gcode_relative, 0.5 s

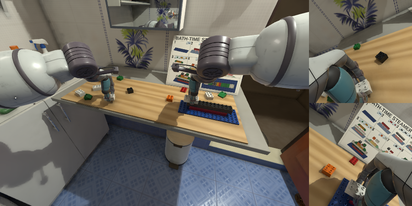R 738 -65 73, 5 -1 -100, 99 -10 5, 25, tips 21 34 153, 33 80 154, 9 79 154. L 712 340 49, 5 2 -100, -94 -35 -5, 25, tips 21 -34 153, 33 -79 154, 9 -80 154. Base. Head 11 38. Camera 260 17 391, 78 16 -61, 20 -98 0

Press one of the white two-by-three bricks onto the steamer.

T1 G91 G1 X0.4 Y-0.4 Z16.7 A0.0 B0.0 C0.0 S28.4
T1 M100 (thumb) -3.9 -37.0 11.2
T1 M100 (index) 2.0 18.3 5.2
T1 M100 (middle) 0.8 19.4 7.0
T2 G91 G1 X1.0 Y-8.1 Z2.6 A0.0 B0.0 C-0.5 S10.5
